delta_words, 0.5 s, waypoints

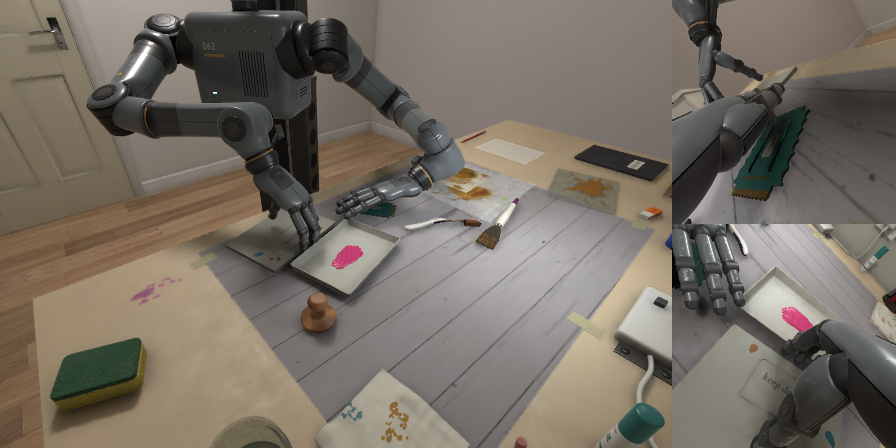R -91 405 582, -9 99 12, 82 14 -56, 96, tips 17 -9 123, 29 103 125, 6 103 125, -18 103 121. L 93 465 689, -32 94 -12, 89 34 29, 28, tips 58 -103 74, 33 -142 97, 6 -153 101, -22 -144 97. Camera 1187, 0 57 82, 100 0 0

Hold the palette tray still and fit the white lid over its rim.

R left 6 down 6 away 4 open 1t500500500i500501500m500500500r500500500 L right 1 down 2 tipaway 1 tipright 1 open 1t500500500i500500500m500500500r501505505
